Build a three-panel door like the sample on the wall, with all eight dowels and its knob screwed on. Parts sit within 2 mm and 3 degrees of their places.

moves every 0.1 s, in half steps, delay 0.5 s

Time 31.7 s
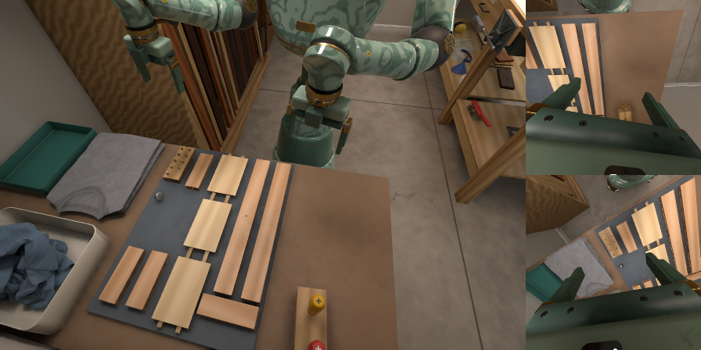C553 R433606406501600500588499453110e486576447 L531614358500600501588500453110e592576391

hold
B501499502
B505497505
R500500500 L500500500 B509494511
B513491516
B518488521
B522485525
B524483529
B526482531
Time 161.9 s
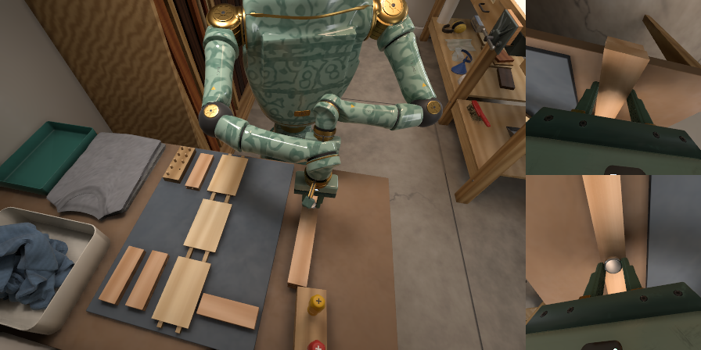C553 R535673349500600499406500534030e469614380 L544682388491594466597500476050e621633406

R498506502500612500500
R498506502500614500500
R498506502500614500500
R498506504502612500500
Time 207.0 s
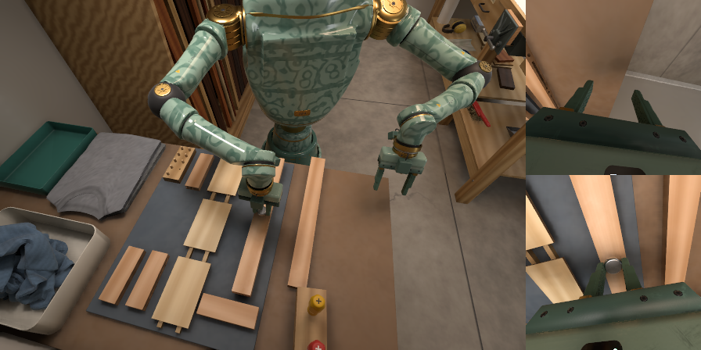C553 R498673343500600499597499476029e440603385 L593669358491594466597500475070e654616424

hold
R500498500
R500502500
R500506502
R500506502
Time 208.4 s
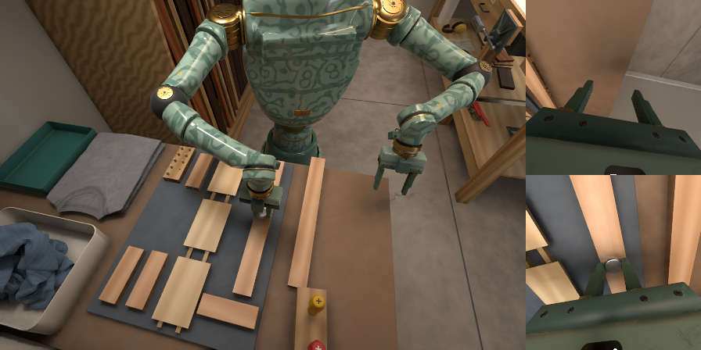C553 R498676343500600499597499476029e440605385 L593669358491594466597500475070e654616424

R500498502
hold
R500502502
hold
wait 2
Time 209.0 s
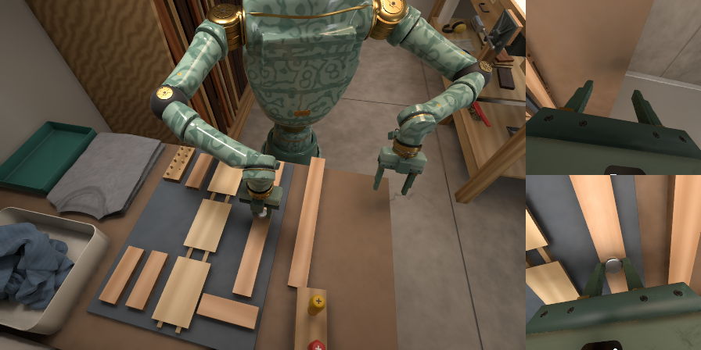C553 R498676343500600499597499476050e440605385 L593669359491594466597500475070e654616424

R500476500
R498452500498500500512
R493426493488506499500
R481412484478514496500
R461402468466522495500
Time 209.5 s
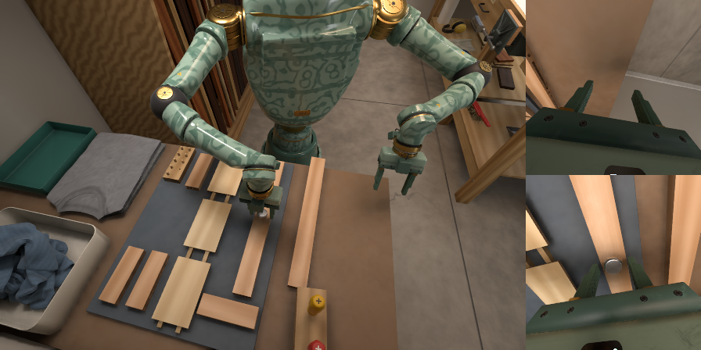C553 R498676343500600499597499476050e440605385 L593669359491594466597500475070e654616424

R442402456456528496500
R426408449452530498500
R415416444452528498500
R403430439456526500500
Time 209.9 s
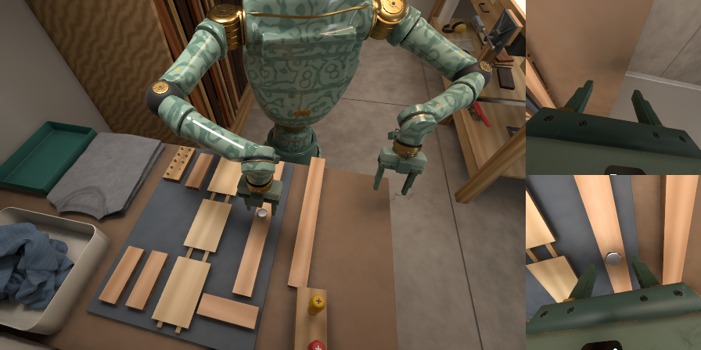C553 R497665342501600493596497473062e436597387 L593669358491594466597500475070e654616424

R395446438462522502500
R391464440469516507500
R389482442475510510500
R387502445485502513500
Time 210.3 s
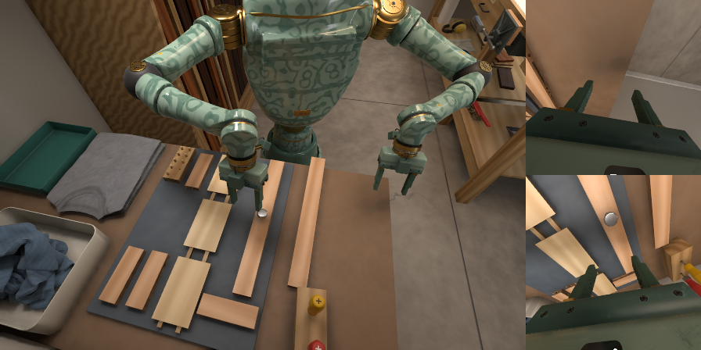C553 R484645333499593462589483458062e423591395 L593669359491594466597500475070e654616424

R388522449495494516500
R394544452502486518500e491510511
R402562457506480519500
R411578464510476519500
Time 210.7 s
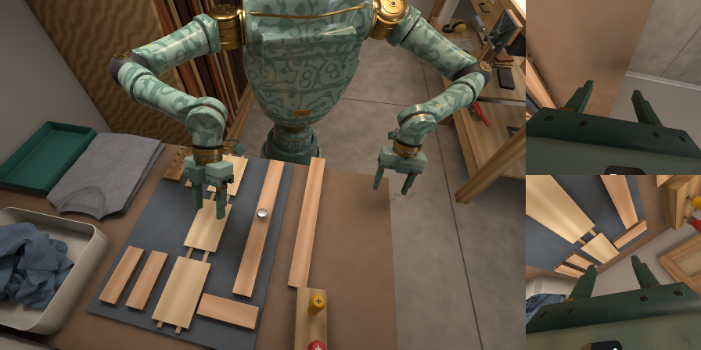C553 R462635320490580441583474451062e414591403 L593669359491594466597500475070e654616424

R422590471514474517500
R438600476515476515500
R453604482513478513500
R473592489509484511500
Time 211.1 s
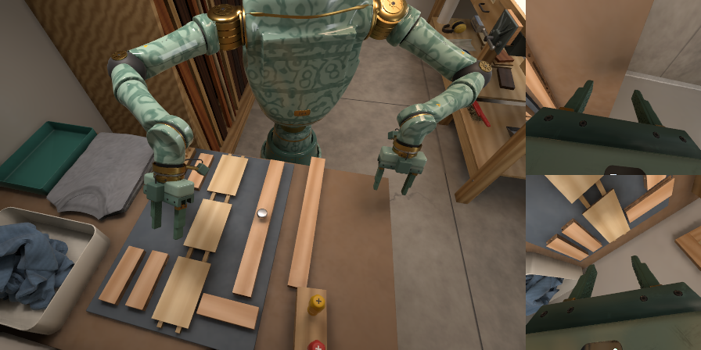C553 R440641309485577438588482457062e412594406 L593669359491594466597500475070e654616424

R488568497
R498536502
R500514502500498500500
hold
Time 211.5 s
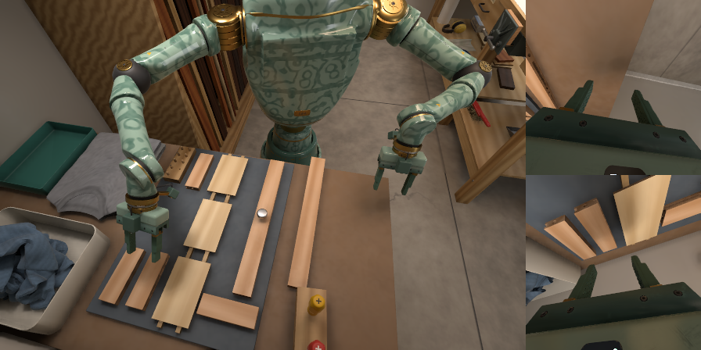C553 R424660302486581443596496471062e416601402 L593669359491594466597500475070e654616424

hold
hold
hold
hold
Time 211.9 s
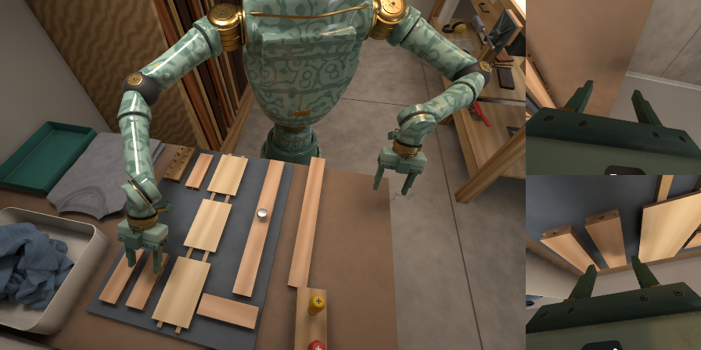C553 R421672302486582444597500476062e418605401 L593669359491594466597500475070e654616423

R502512500
R502526500
R500536502
R500538502
R500536500
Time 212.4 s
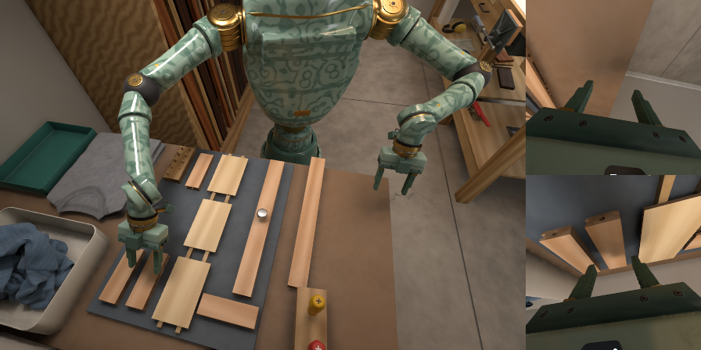C553 R421672301487582444597500477062e418605401 L593669359491594466597500475070e654616424

R502530500
R500516502e507502495
R500506502
hold
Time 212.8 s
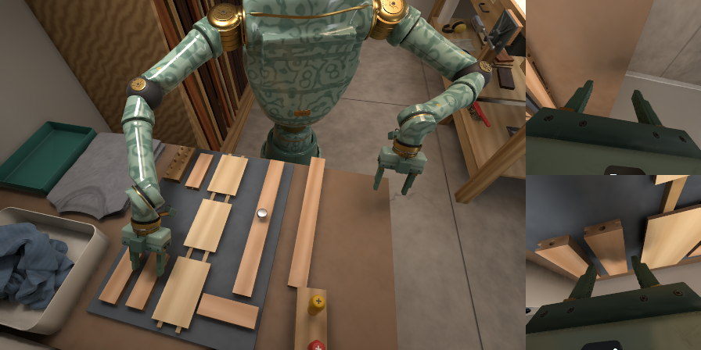C553 R422679301487582444597500477062e420609400 L593669359491594466597500475070e654616423

hold
R500498500500500500460
R500498500500500500460
R500498502500500500460
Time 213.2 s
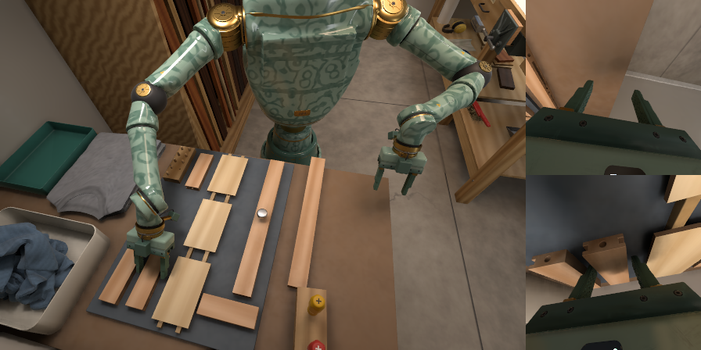C553 R422683301487582444597500477062e422610399 L593669358491594466597500475070e654616424

R500498502500500500490
R500498502500500500490
R500498500500500500490
hold
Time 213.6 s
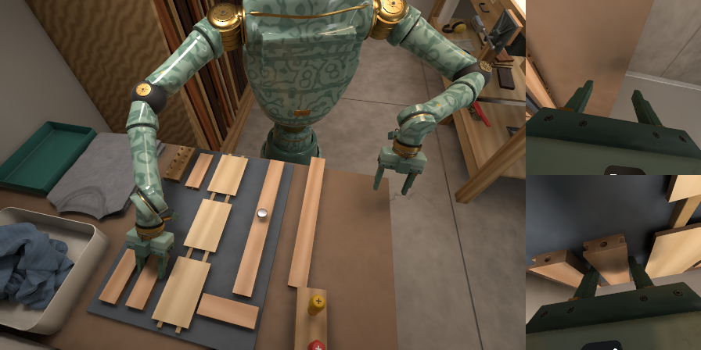C553 R422683301487582444597500477050e422610399 L593669359491594466597500475070e654616424

hold
hold
hold
hold
hold
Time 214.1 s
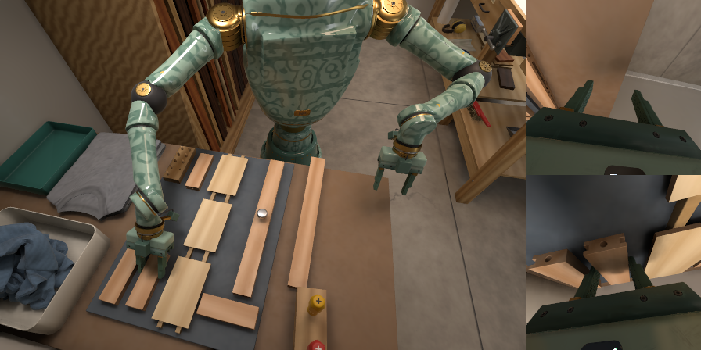C553 R422683301487582444597500477050e422610399 L593669358491594466597500475070e654616424

R502474502
R510448503498502500500
R538430503492508499500
R570430506488514499500
R600440509484516497500
R617452513484514497500
R627464520488512499500e524496476
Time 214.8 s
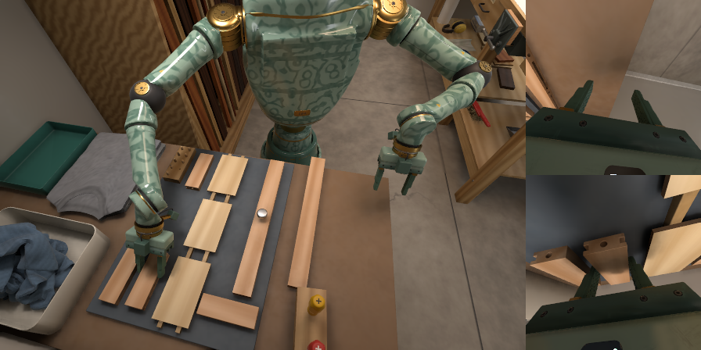C553 R422678302487582444597500477050e420608400 L593669358491594466597500475070e654616424

R628470524492508499500e535496467
R630474526496504500500e542498464
R630474530e550500460
R629476534502498500500e556500461
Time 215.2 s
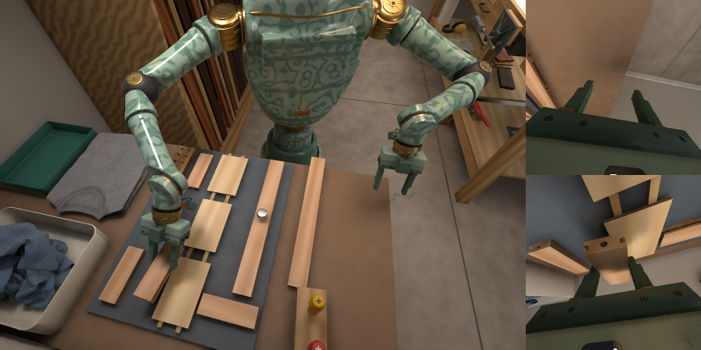C553 R441666304482576438594495467050e419604400 L593669359491594466597500475070e654616424

R629476538504496500500e560496461
R629476540506492501500e568494460
R627478542510490503500e572492462
R627476542510488503500e580488463
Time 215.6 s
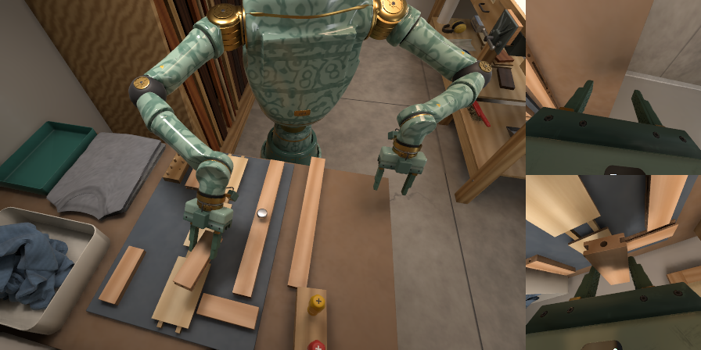C553 R468660309480574436593494463050e427604393 L593669359491594466597500475070e654617423

R627474544510488501500
R625472544512488501500
R617472539510490501500
R598478531506492501500
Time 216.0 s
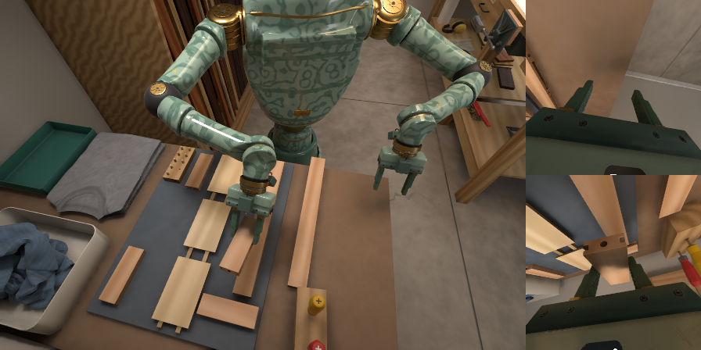C553 R494655317482577438595496468050e441603385 L593669358491594466597500475070e654616424

R570482523
R537488511502498500500
R512494505
hold
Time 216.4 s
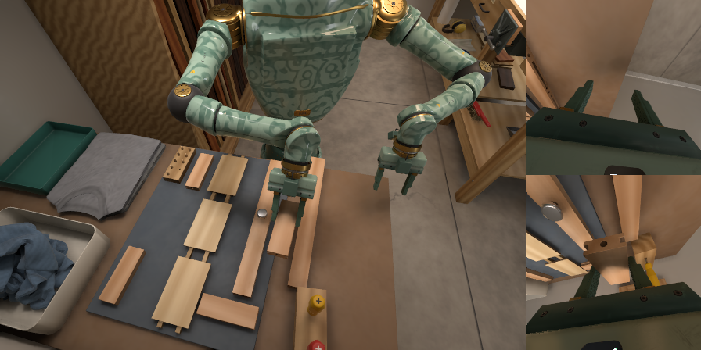C553 R520650326486581443597499475050e459600379 L593669359491594466597500475070e654616424

hold
B500500499
B499499493
B498498482
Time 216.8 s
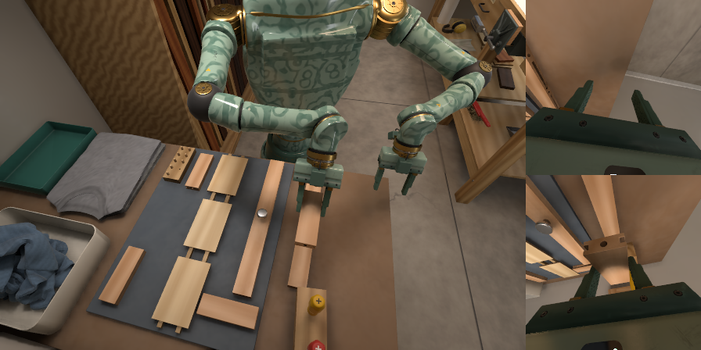C553 R530648329487582444597500477050e467598378 L593669359491594466597500475070e654616424

B497497469
B495495456
B494494445
B493493436
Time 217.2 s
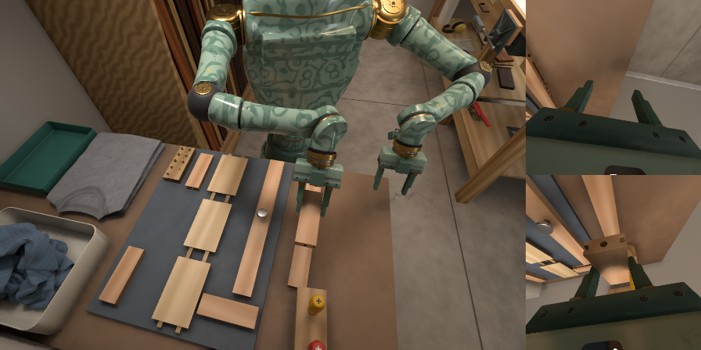C553 R529648329486582445597500476050e466598378 L592669358491594466597500475070e653616423

B492493429
B491492425
B491492422
B491492422
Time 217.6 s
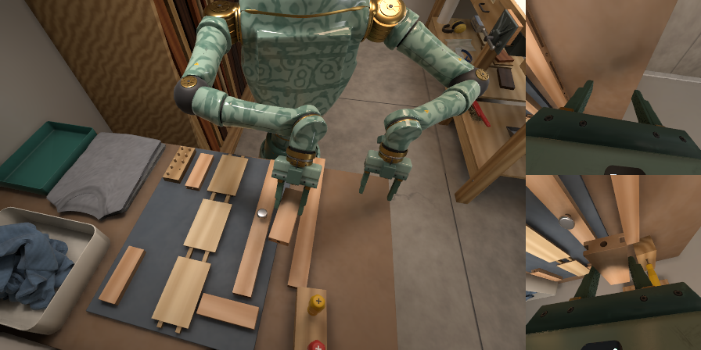C553 R509648332480582447594500465050e453598389 L575669353487594468593500463070e644616410

B492492425
B493493431
B493494437
B494494447
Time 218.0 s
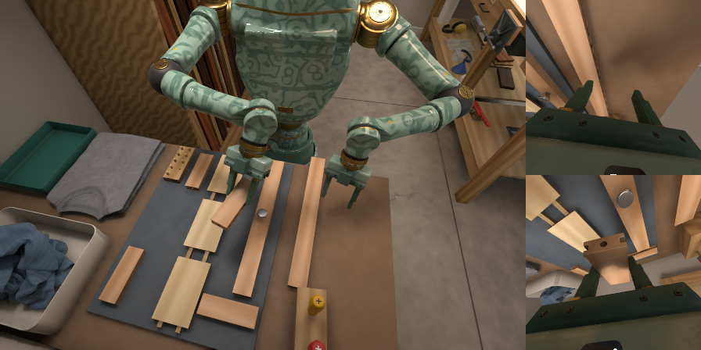C553 R475648344469582452584500446050e432598411 L544669350480594471583500444070e623616391

B495495459
B497497472
B499499485
hold
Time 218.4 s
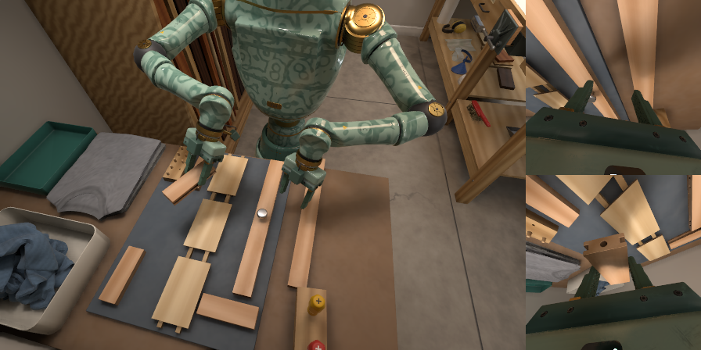C553 R445648361460582459571500430050e417598436 L514669353475594476570500428070e600616377

hold
hold
hold
hold
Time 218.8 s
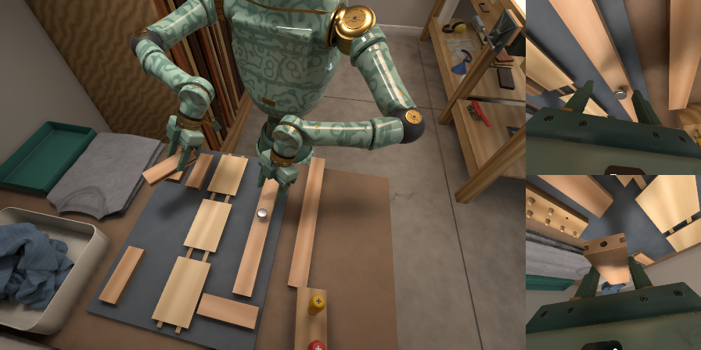C553 R433648371456582463565500424050e412598447 L502669357473594478563500422070e589616373

R500496500499498503500
R500478496505484516500
R498460492510470531500
R496454486517456551500
